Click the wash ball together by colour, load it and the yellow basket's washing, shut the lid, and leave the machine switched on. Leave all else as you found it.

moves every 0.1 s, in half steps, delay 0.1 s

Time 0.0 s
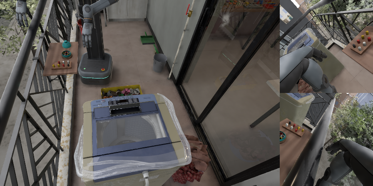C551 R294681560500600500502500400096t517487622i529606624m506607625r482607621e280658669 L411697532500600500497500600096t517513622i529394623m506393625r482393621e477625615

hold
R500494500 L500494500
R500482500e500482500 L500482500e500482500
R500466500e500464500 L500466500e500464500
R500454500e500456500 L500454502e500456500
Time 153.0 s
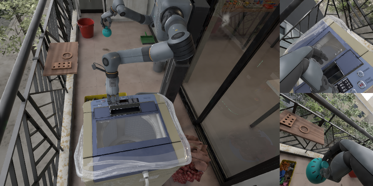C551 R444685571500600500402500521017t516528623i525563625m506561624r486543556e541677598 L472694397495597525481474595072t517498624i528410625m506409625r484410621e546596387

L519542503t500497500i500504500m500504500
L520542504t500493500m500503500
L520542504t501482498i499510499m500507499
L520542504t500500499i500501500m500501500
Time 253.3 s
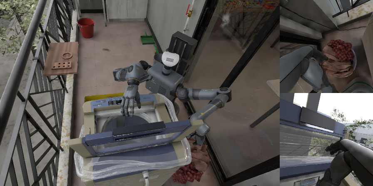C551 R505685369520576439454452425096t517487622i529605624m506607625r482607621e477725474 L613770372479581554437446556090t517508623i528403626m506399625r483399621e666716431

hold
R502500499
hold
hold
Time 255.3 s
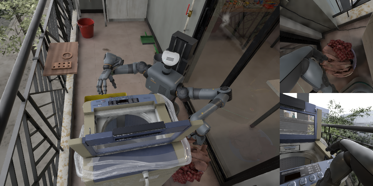C551 R461717428530576442445464424096t517487622i529605624m506607625r482607621e452765526 L613770372479581554437446556090t517508623i528403626m506399625r483399621e666716431

R445572556509504494500
R448572555509504494500
R450576555509504494500
R454580554509504494500
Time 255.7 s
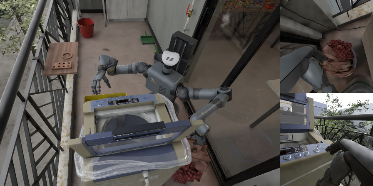C551 R451731439531577445442470424096t517487622i529605624m506607625r482607621e455775536 L613770372479581554437446556090t517508623i528403626m506399625r483399621e666716431

R458582553509504494500
R464584551511504493500e535554538
R470588551511506493500
R476588550511506493500
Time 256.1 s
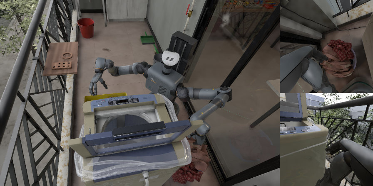C551 R441752453534579449437479425096t517487622i529605624m506607625r482607621e465790548 L613770372479581554437446556090t517508623i528403626m506399625r483399621e666716431

R480590549512506493500
R482594548512506493500
R486594547512506493500
R490594546512506493500
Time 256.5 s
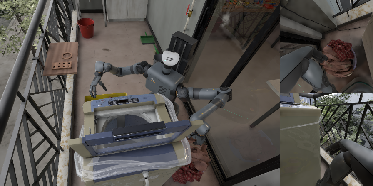C551 R437773464536581454433489427096t517487622i529605624m506607625r482607621e476799557 L613770372479581554437446556090t517508623i528403626m506399625r483399621e666716431

R492594546512508493500
R491596544512508493500
R493596545512506493500
R493594545511506493500
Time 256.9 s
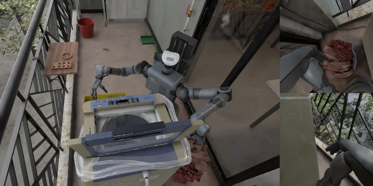C551 R436791473538582459429498430096t517487622i529605624m506607625r482607621e484803563 L613770372479581554437446556090t517508623i528403626m506399625r483399621e666716431

R493594545511508493500
R494596547513508494500
R499596550514508496500
R501592549512510499500
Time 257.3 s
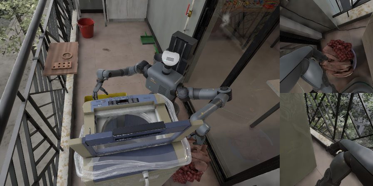C551 R435815485540584464424508435096t517487622i529605624m506607625r482607621e498807571 L613770372479581554437446556090t517508623i528403626m506399625r483399621e666716431

R503590551512510499500
R508590552512510499500
R510590553513512503500
R512590553514512505500
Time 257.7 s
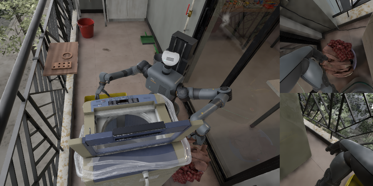C551 R436835497537587469419514443096t517487622i529605624m506607625r482607621e510808576 L613770372479581554437446556090t517508623i528403626m506399625r483399621e666716431

R515590556514514505500
R517586556514514505500
R521586556512514507500
R526586557513514509500
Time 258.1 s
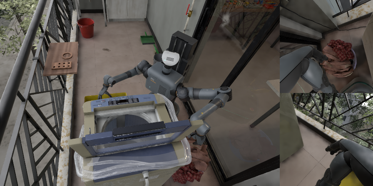C551 R440855509531592474413516453096t517487622i529605624m506607625r482607621e523808579 L613770372479581554437446556090t517508623i528403626m506399625r483399621e666716431

R526584559515516510500
R528582557516516512500
R530582558514516513500e571506481
R530582558514516513500e569506473
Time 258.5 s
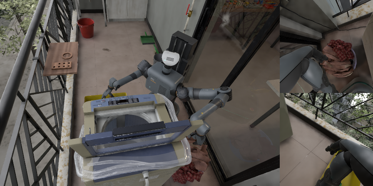C551 R446873522520596481407512465096t517487622i529605624m506607625r482607621e539809577 L613770372479581554437446556090t517508623i528403626m506399625r483399621e666716431

R532584560516516514500e563504471
R532584560516516514500e548496485
R531584560514516513500e532492496
R530580556514514513500e523496494
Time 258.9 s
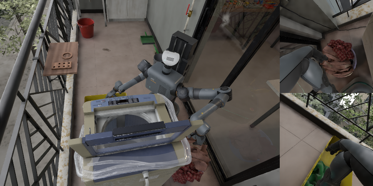C551 R451889534510599489403507476096t517487622i529605624m506607625r482607621e548809574 L613770372479581554437446556090t517508623i528403626m506399625r483399621e666716431

R527566547511512510500e518502489
R519548534508510508500e513504488
R509526518 L500500500
hold
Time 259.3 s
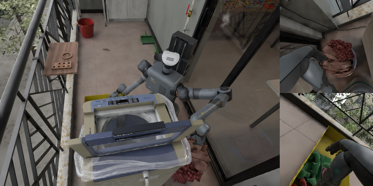C551 R456903544502600496401501485096t517487622i529605624m506607625r482607621e552809572 L613770372479581554437446556090t517508623i528403626m506399625r483399621e666716431

hold
hold
R503526505502502501500
R508556508505506503500
R513580509505506503500
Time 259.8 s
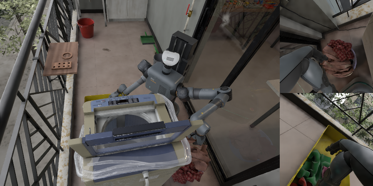C551 R457907545501600498401501486096t517487622i529605624m506607625r482607621e553812567 L613770372479581554437446556090t517508623i528403626m506399625r483399621e666716431

R513594509505506503500
R510594506
R504582501
R500562500
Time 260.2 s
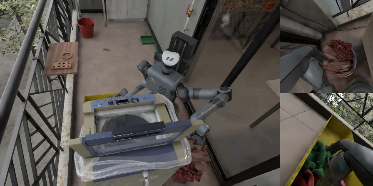C551 R459926546500600500401500489096t517487622i529605624m506607625r482607621e547820552 L613770372479581554437446556090t517508623i528403626m506399625r483399621e666716431

R499544498
R500538500
R500534500
R500520500
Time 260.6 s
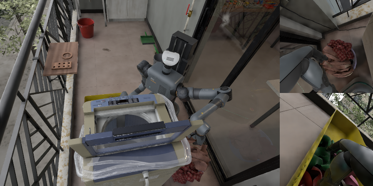C551 R459937546500600500401500489096t517487622i529605624m506607625r482607621e540823546 L613770372479581554437446556090t517508623i528403626m506399625r483399621e666716431

hold
hold
hold
hold
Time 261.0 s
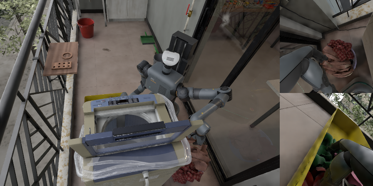C551 R459938546499600500401499489096t517487622i529605624m506607624r482607621e540824545 L613770372479581554437446556090t517508623i528403626m506399625r483399621e666716431

hold
Rt501510502i500503499m500491501r501493502
Rt503521504i499492502r501491502
Rt502518504m500491501r501491502
Rt503519502m500491500r501491501
Rt503519501i499491502m500491500r501491501
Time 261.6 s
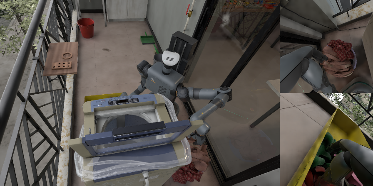C551 R459938546499600500401499489078t519504625i528600625m506598625r483599623e540824545 L613770372479581554437446556090t517508623i528403626m506399625r483399621e666716431

Rt503520500i499491502m500491500r501491501
Rt502519499i499491502m500491500r501491501
Rt502518498i499491501m500491499r501491500
Rt502517497i499491501m500491499r501491500
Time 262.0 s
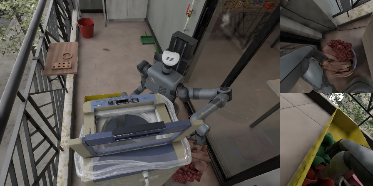C551 R459938546499600500401499489048t522525626i528592627m506588625r484589624e540824545 L613770372479581554437446556090t517508623i528403626m506399625r483399621e666716431

Rt502517497i499491501m500492499r501491500
Rt502514496i499491500m500492498r501491500
Rt502511497i499491500m500492498r501491499
Rt501508497i499491500m500492498r501491499
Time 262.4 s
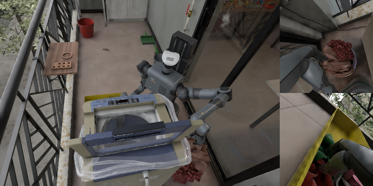C551 R459938546499600500401499489026t524539624i527585628m506580624r484582624e540824545 L613770372479581554437446556090t517508623i528403626m506399625r483399621e666716431

R500502500t501507497i499491499m500492498r501492499
Rm500493498r501492498
Ri499491500m500493499r501492498
Ri499491499m500494499r501492498
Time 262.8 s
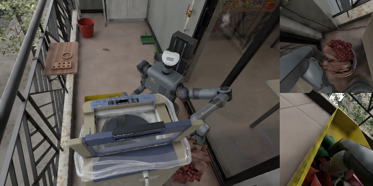C551 R459938546499600500401500489016t525543622i526578627m506573622r485571622e540824545 L613770372479581554437446556090t517508623i528403626m506399625r483399621e666716431

Rm500494499r501492498
R494490500i499491499m500493498r501492497
R479470497i499491499r501492497
R463448493m500493499r501493497
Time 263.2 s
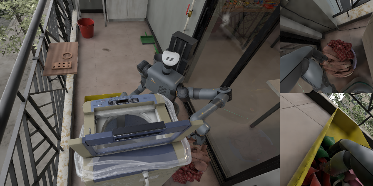C551 R458936546500600500401500489014t525542622i526575627m506570622r486562619e541823547 L613770372479581554437446556090t517508623i528403626m506399625r483399621e666716431

R456436489i499491499m500494499r501494498e504484555
R454430490m500493499r500494498
R454430492m500493498r500495499
R454428490i499491498m500493497r500495499
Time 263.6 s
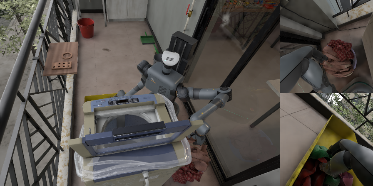C551 R448922544500600500401500489013t525540623i526573627m506567622r487554616e541819559 L613770372479581554437446556090t517508623i528403626m506399625r483399621e666716431

R456430489i499491499m500493497r500495498e482480548
R458428489498502501500m500493497r500494498e481480544
R460424488499502502500i499491499
R461416488499502502500m500493498
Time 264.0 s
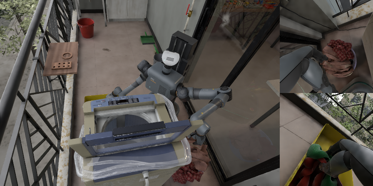C551 R439906542499600500400499490013t525539623i526572627m506565621r487548615e537815568 L613770372479581554437447556090t517508623i528403626m506399625r483399621e666716431

R463410487499504504500
R465408486499504504500
R467406484499504504500m500493497
R467404484500504506500
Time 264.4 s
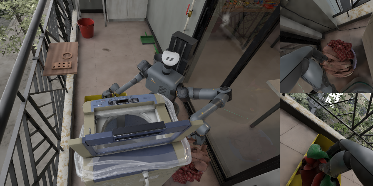C551 R431887539496600499400496493012t525538623i526571627m506564622r487547614e535812573 L613770372479581554437446556090t517508623i528403626m506399625r483399621e666716431

R469404485500506506500m500493497
R467404486500506506500i499491498e479490516
R469406484500504506500m500493497
R469406484499504504500
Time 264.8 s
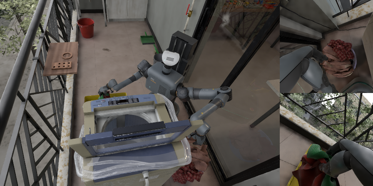C551 R424866535492600499400491496012t525538623i526570627m506563621r487547614e531810577 L613770372479581554437446556090t517508623i528403626m506399625r483399621e666716431

R469406484499504504500i499491498m500493497
R471416485499504504500
R478434489499504504500m500493497
R486458493
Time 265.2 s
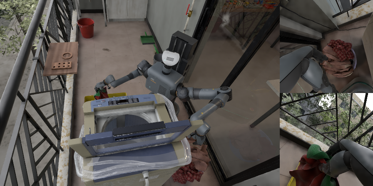C551 R417847532488599498401488499011t525538623i526569627m506562621r487546614e525810577 L613770372479581554437446556090t517508623i528403626m506399625r483399621e666716431

R493482498
Rm500493497
R500500500
hold
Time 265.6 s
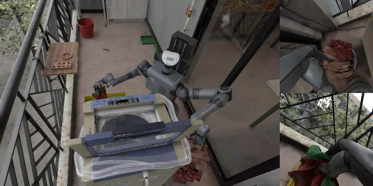C551 R416843531488599498401488500011t525537623i525569627m506562621r487546614e524810577 L613770372479581554437446556090t517508623i528403626m506399625r483399621e666716431

hold
hold
R500502500
hold
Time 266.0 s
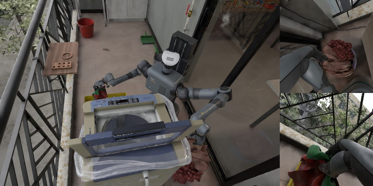C551 R416843531488599498401487500011t525537623i525569627m506562621r487546614e524810577 L613770372479581554437446556090t517508623i528403626m506399625r483399621e666716431

hold
hold
hold
hold
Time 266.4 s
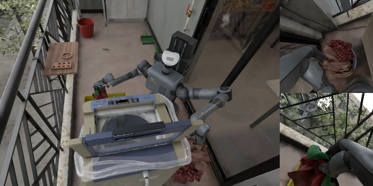C551 R416843531488599498401488500011t525537623i525569627m506562621r487546614e524810577 L613770372479581554437446556090t517508623i528403626m506399625r483399621e666716431

hold
hold
hold
hold
